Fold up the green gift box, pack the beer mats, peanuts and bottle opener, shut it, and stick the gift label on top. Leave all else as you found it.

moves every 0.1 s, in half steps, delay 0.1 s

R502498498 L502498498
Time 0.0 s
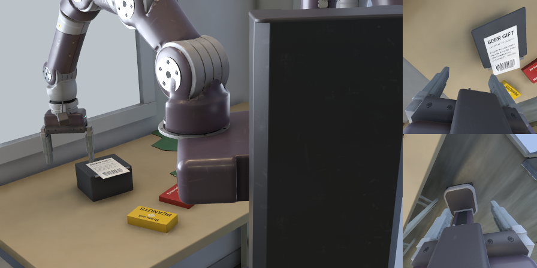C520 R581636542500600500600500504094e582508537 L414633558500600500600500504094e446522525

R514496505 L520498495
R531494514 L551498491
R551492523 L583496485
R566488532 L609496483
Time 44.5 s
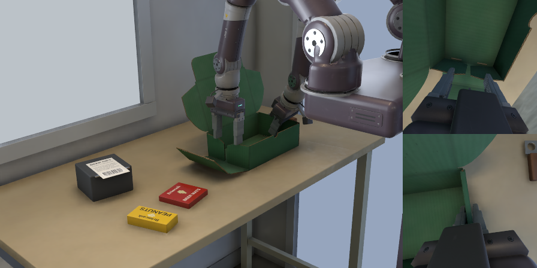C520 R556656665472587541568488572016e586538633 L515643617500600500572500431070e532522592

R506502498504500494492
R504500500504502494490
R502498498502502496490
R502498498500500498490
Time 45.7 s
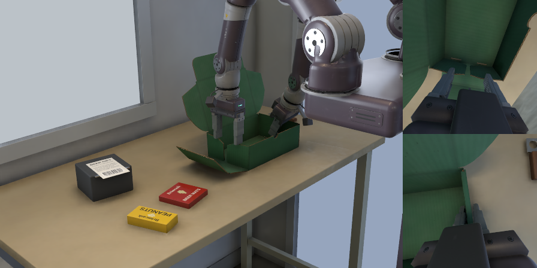C520 R556657665473586542568486572019e586539633 L515643617500600500572501431070e532522592

R510538503506502494508
R510536503506500496508
R508534502506500498508
R500500504500500500500
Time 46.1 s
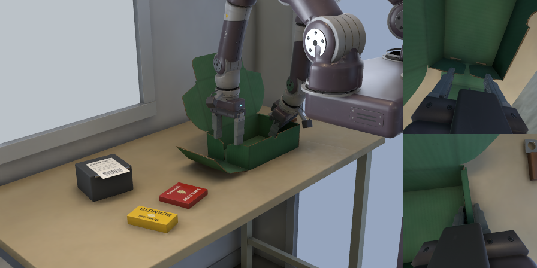C520 R557658665475587544568483572022e584540633 L515643616500600500572501431070e532522592

R498498504500500502508
hold
hold
hold
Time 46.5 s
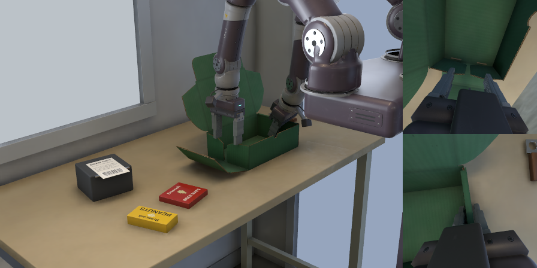C520 R556658666475587542568484572021e584540633 L515643617500600500572501431070e532522592

R502510500506500502510
R502518500508500506508 L502500498
R502522498
R504528496
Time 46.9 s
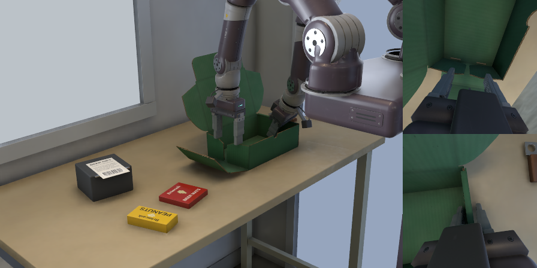C520 R556658666473586544568484572029e584541633 L515643617500600501572501431070e532522592

R504528498
R504530498
hold
R500500502500500500500
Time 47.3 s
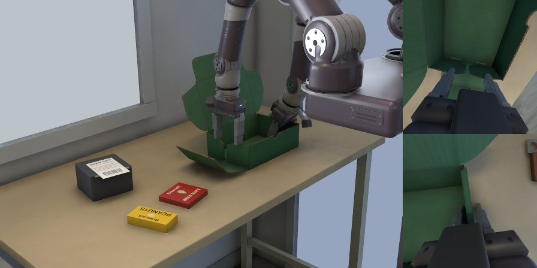C520 R556659666474587542567485572029e584541634 L515643617500600501572501431070e532522592

hold
hold
hold
hold
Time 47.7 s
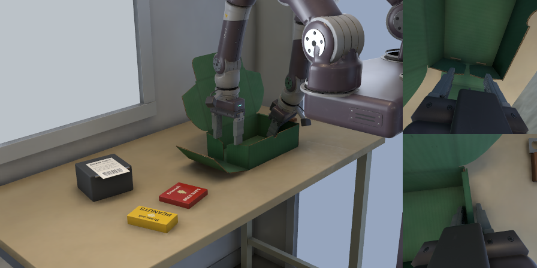C520 R556658666475588541567485573029e584540634 L515643617500600500572501431070e532522592

R502506498508502504500 L499476486500496500460
R502508498510506507500 L492456471500488498500
R502508498508504506500 L474462458500462498500
L455482451498434498500
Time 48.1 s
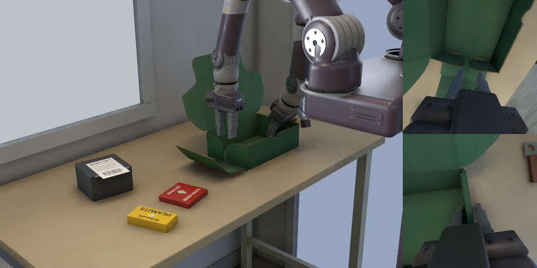C520 R555658667474586544569485571029e584540633 L513637613500600501577500437030e532518589

L447494451498422498500
L447500453500420498500
R504510496504502502500 L447500453500418498500
L447498453498418498500
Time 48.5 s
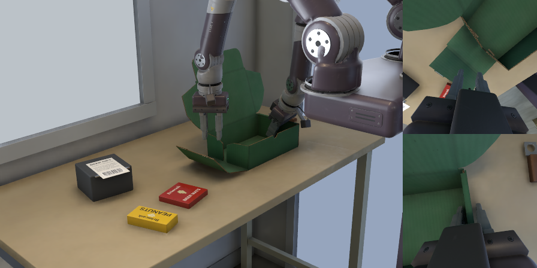C520 R555658667473586544569485571029e584540633 L502636603502600501599498490030e524516581

L447498453498420498500
L447502453498422500500
L447518453498422500500
L450540457500430500500
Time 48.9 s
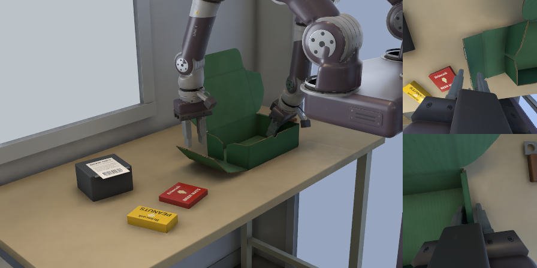C520 R555658667474586544569485571029e584540633 L490637592503600502587497549030e516517574

L466570470500456500500
L490582491500482500508
L534526534502496500500
L570454570504500498519
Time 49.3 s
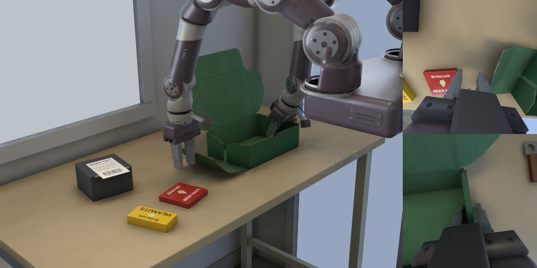C520 R555658666474586544569485571029e584540633 L485651588504600503569495572038e508529571

L568436566511502491500
L549452547519502481516
L538468540526502475500
R502510498 L540480542528502474515
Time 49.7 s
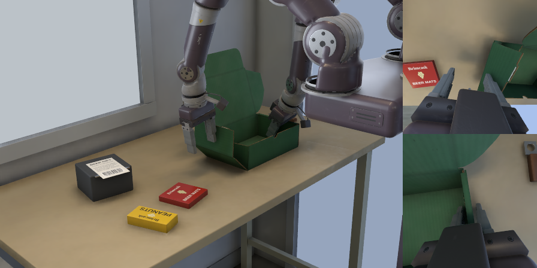C520 R555658667474586544569484571029e584540633 L497640600512598512568483571070e515521575

L545492549530502474500
L549504553530502474500
L549512551528502476500
L547516547521502481495
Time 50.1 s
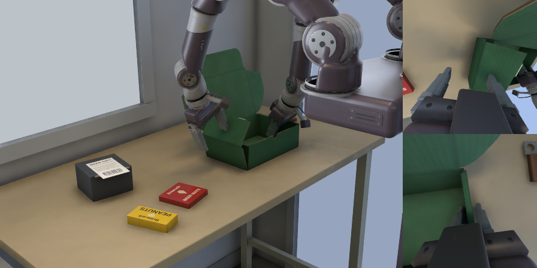C520 R555658666474586544569484571029e584540633 L506639610531590531562456565085e514524574

L542516541513502489500
L538516536506500496479
L532516530500500502500
L525520522494502508486
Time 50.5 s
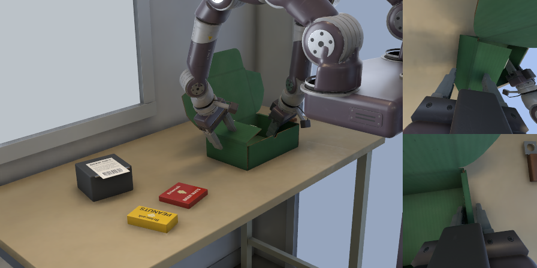C520 R555658666474586544569484571029e584540633 L514643619536585538559447561062e515530577

L517530515485500521500
L508536506480496537485
L496534504483492551500
L492534504486492561490
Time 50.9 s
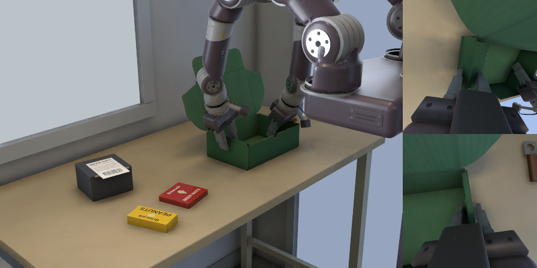C520 R556658666474586544569484571029e584540633 L516649621518594529566467567034e522530584

L488526495487494557490
L487520491487498551490
L483520489495500548495
L484522493503502546500
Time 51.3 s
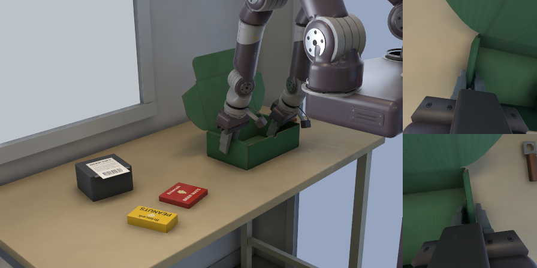C520 R556658666474586545569484570029e583541633 L514653620477595521570501571018e539533585

L488522493506502538500
L494520494504502526500e529536488
L496520494501502514500e508522506
L498520494500502504478
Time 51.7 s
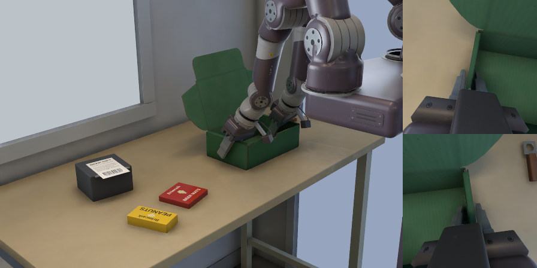C520 R556658666474586545569484570029e583541633 L512656620456586526569515571022e550543578

L498516496
L498516494498500502500
hold
hold
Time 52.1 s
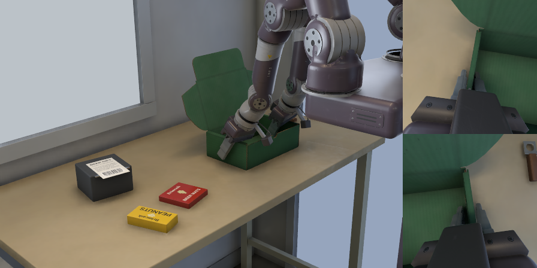C520 R556658666474586545569484570029e583541633 L512657620457586527570512570018e549544578

hold
L496520494494498508508
L496524494494498508500
L496528496496498506508e497522522
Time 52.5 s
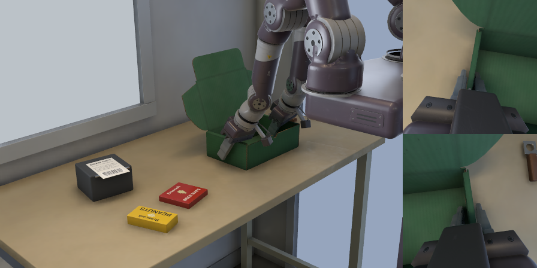C520 R556658666474586545569484570029e583541633 L512657620457586527570513570019e549544577

L496532496496498506508e497522522
L496532496498500506508e499524516
L496530496498500506510
L496528496498500506509
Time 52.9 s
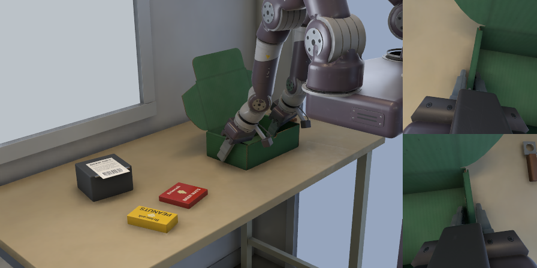C520 R556658666474585545569484570029e583541633 L512658619457586526569514571030e548544580

L498522498
L498516500
L498510500e504514500
L498508500
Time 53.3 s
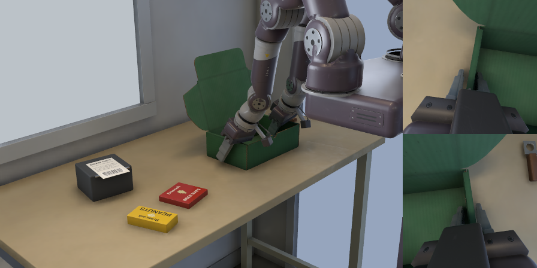C520 R556658666474586545569484570029e583541633 L512658619457587524569515570029e548544582

L498510500
hold
hold
R509498490502500504507 L504496498504500502507
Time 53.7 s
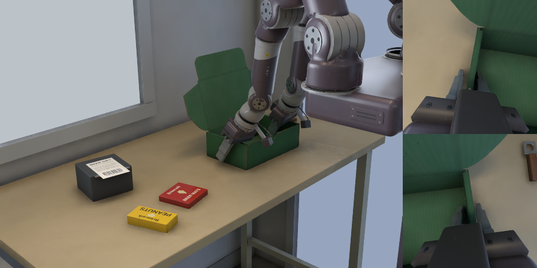C520 R556658666474586545569484570029e583541633 L512658619456587524569515570029e548543583

R517480479498500504511 L510476495504500498511
R524446473488502499500 L517442487499498486500
R534416470474502492540 L522412471492498473540
R554414471469502486540 L505412448488498469540
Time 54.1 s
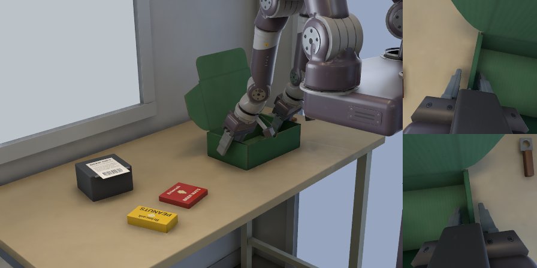C520 R559650662475589539570489571055e586534631 L514650617463590523570510571055e548536580

R574424474469502484524 L478428429486498469524
R593444480471502482500 L453456413485498475500
R605460484475502482500 L440474406487498481500
R593474486483500485500 L447486419491500487500
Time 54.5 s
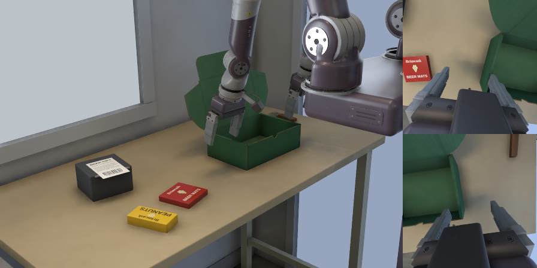C520 R576636657486597518570497572094e597514634 L508636601482597513570503571094e536515577

R573482488487500489500 L462490436492500492500
R565484490489502489500 L465490446492500492500
R561486490489500491500 L467490452492500492500
R545490493492500494500 L472494458494500494500
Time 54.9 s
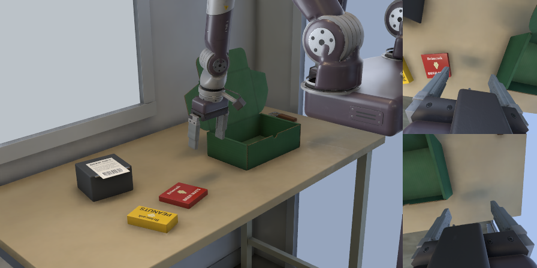C520 R591631655493599508570499572094e605506637 L498634588490599509570501571094e521509573

R530492494494500494500 L482496465496500496500
R524494495496500496500 L486496467494498498500
R522496495496500498500 L484496469494498498500e491500481
R522496495496500498500 L482494473494500496500e497502476
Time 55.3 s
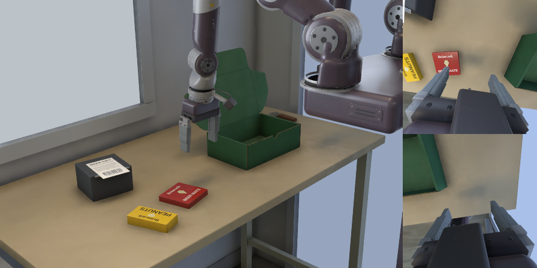C520 R597629654496600504569500572094e608503640 L494633581493600506569501572094e513507570

R522496495496500496500 L484490467494500496500e502500474
R520494497 L480488465494500496500e493494476
R516496497498500498500 L476492463494500494500e485500475
L469490452494500492500
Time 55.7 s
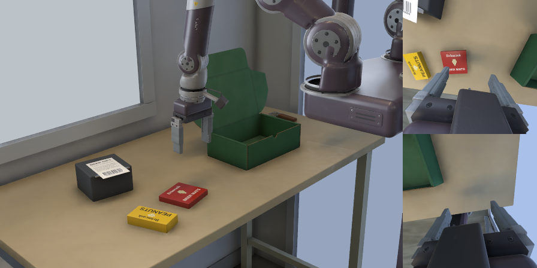C520 R601628653498600502569500572094e609502642 L489631576497600503570500572094e512507564

L471490456494500494500
L487496475
L498498494
hold
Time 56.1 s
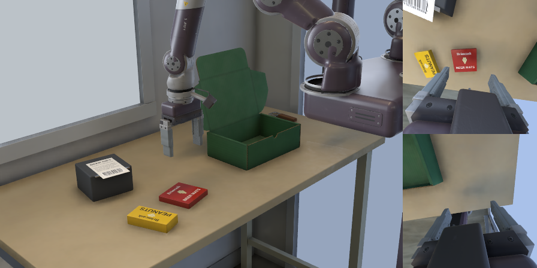C520 R602628653499600501569500572094e609501643 L485630568500600500570500572094e509507559

hold
R502500498
L502500496500494500500
L499508480500474500500
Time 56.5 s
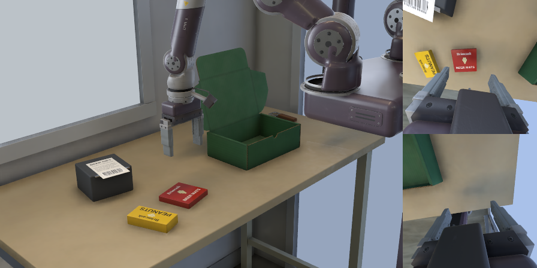C520 R602628653499600501569500572094e609502643 L485630569500600500569500572094e509507559

L494520468500454500500
L496548474500464502500
L499574486500484502500
L500576496
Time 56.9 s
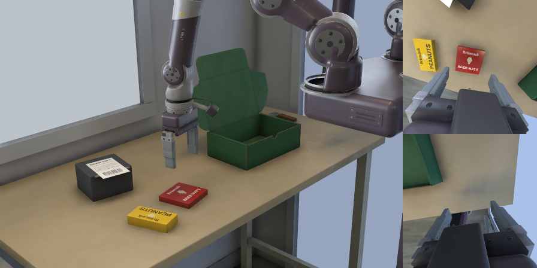C520 R602628653499600501569500572094e609502643 L484638564500600500550500587094e505512557

L502560500
L502530500
L502508500
hold
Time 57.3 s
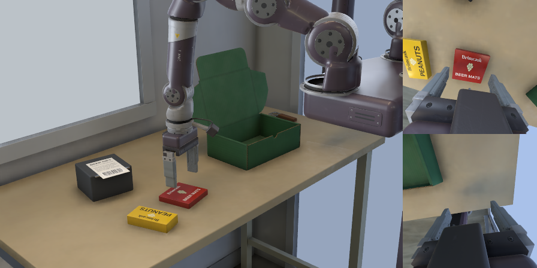C520 R602628653499600501569500572094e609502643 L483649563500600500549500587094e500523558

hold
L506504500492500494500
L508512500483500487500
L508522500477500483500
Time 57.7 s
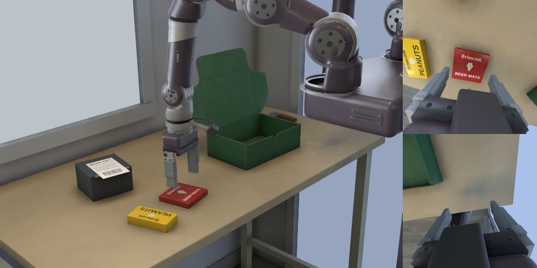C520 R602628653499600501569500572094e609502643 L484650564503600496549502587094e500524559

L508530500477500481500
L506532498485502487500
L504528498
L500516494
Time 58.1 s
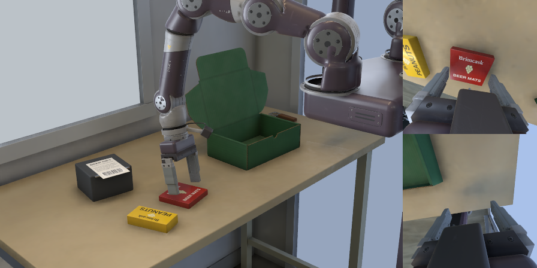C520 R602628653499600501569500572094e609502643 L485656564514597482551508586094e498533565

L498504492
L498500492504500498500
L498500494508500496500
L498506496510500497500
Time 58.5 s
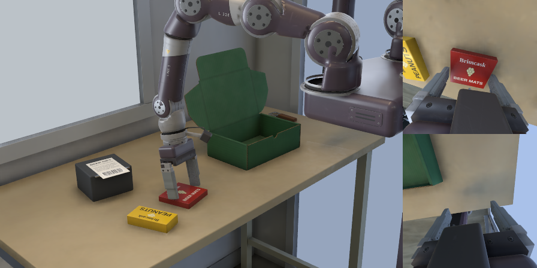C520 R602628653499600501569500572094e609502643 L485658562515598484551506586094e497535564

L498510496512500501500
L500512496515500511500
L500508496515500519500
L500500498509500517500
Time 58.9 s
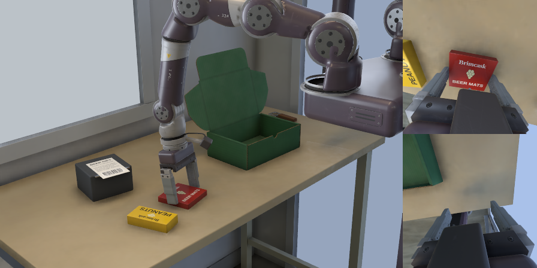C520 R602628653499600501569500572094e609502643 L484660562511599494551500586094e496536560

hold
L502498500
hold
L502498500500500500495
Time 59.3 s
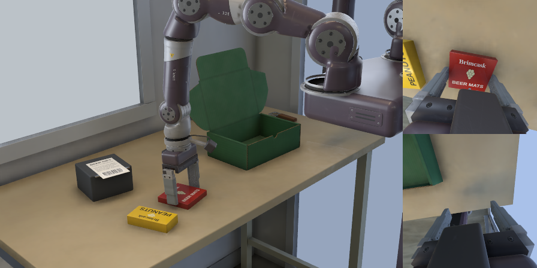C520 R602628653499600501569500572094e609502643 L484660562506600496551500586094e496534559

hold
hold
L502498498500500500505
L502494498
L502470500
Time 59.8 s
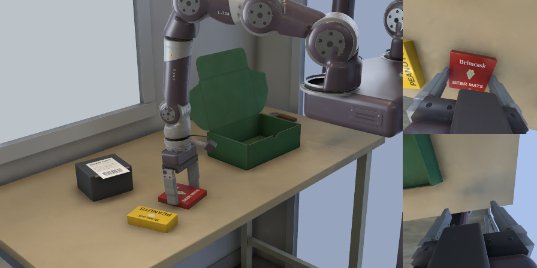C520 R602628653499600501569500572094e609502643 L484660561506600496551500586092e496534559

L502440500
L504412500
L510396507
L526402536500502498500
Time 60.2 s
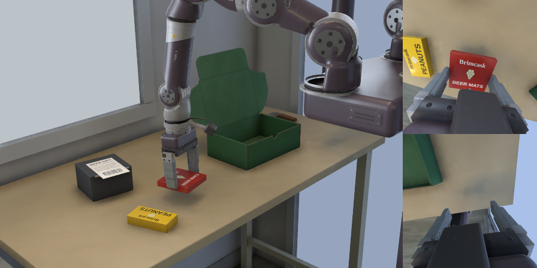C520 R602628653499600501569500572094e609502643 L484646562505600496550500586092e499524558

L546424565500506498500
L565458592500508498500
L576486609500510498500
L579498613502510500500
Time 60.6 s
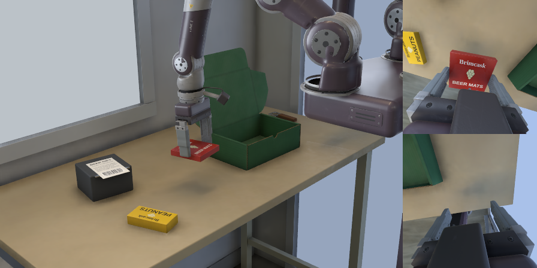C520 R602628653499600501569500572094e609502643 L495633577505600496554501584092e511509566

L579500613502510500500
L579502611502510498500
L581502613502510498500
L579502615502512498500
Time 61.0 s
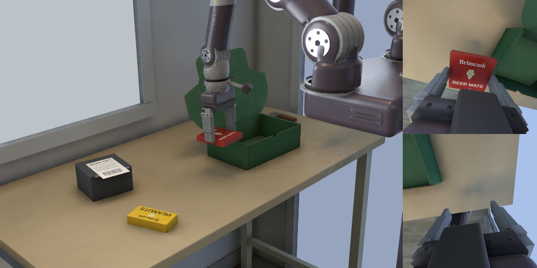C520 R602628653499600501569500572094e609502643 L512633601505600495561501580092e524510583

L579500615502510498500
L579500615502510498500
L579502613502510498500
L577508611502510498500
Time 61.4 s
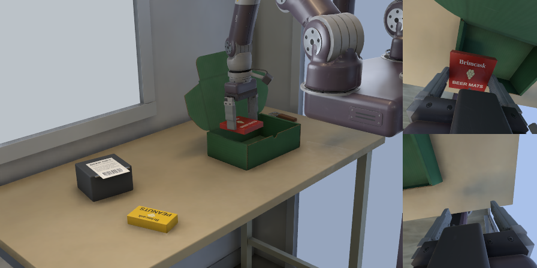C520 R602628653499600501569500572094e609502643 L529633626505600494567501575092e539514597

L572520607502510498500
L551550579
L527578548502504500500
L509594525
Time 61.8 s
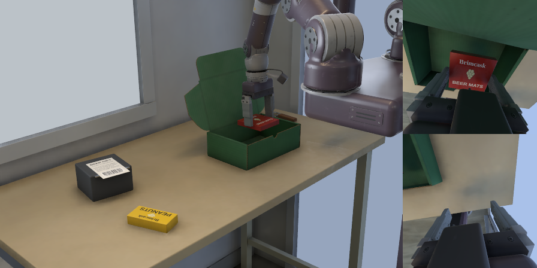C520 R602628653499600501569500572094e609502643 L542641645505600494571501571092e549525607

L497594510
L496568502
L498538500
L500516498
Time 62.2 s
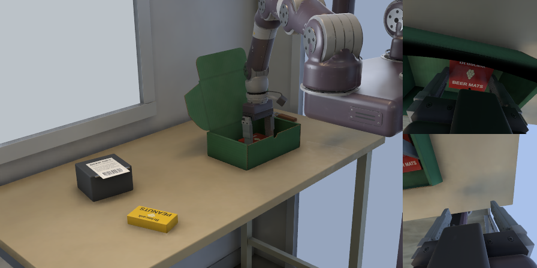C520 R602628653499600501569500572094e609502643 L541658648505600494571501570092e549543612

L502506496502500500510
hold
L500500498
L500498498
L500494498
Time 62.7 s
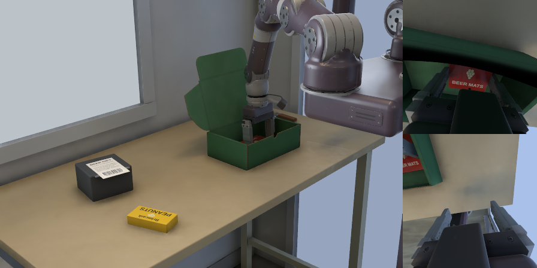C520 R602628653499600501569500572094e609502643 L542660648505600495571500570094e549545612

L500492498
L500492498
L500492498
L500492498
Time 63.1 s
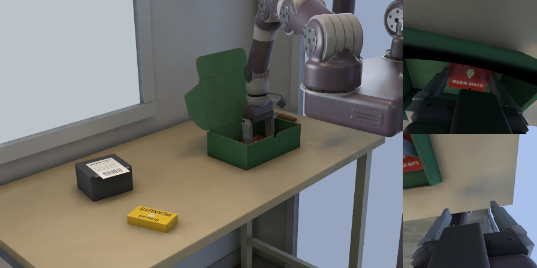C520 R602628653499600501569500572094e609502643 L542659648505600495571500570094e549544612

L500490498
L500486496
L500474496
L500466496
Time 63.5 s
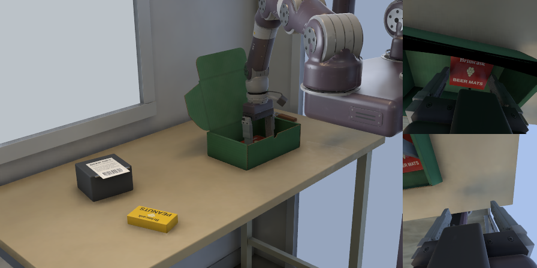C520 R602628653499600501569500572094e609502643 L542657648505600495571500570094e549542612

L500476498
hold
hold
hold
hold
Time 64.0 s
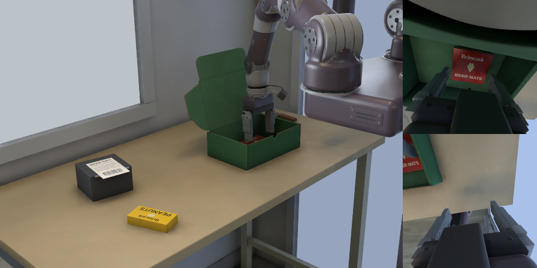C520 R602628653499600501569500572094e609502643 L542652648505600495571500570094e549538611

hold
L498498496
hold
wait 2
L504468492502500502500
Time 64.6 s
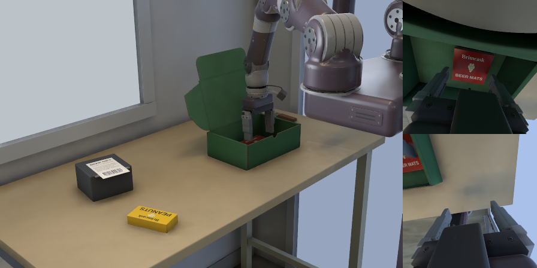C520 R602628653499600501569500572094e609502643 L541652648505600495571500570094e549538611

L507434486504500504480
L498414468506498506500
L483412445506496506500
L459440417504494504500
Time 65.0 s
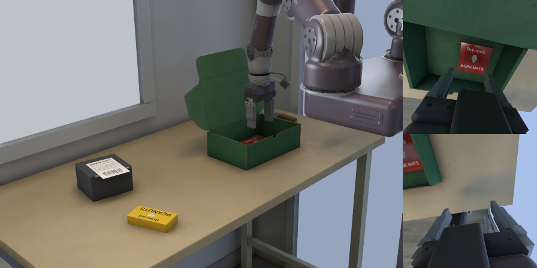C520 R602628653499600501569500572094e609502643 L541639643501600499570500571074e551525607

L438474398502492502500
L429490390500490500500
L427494385498490500500
L427494385498490500500
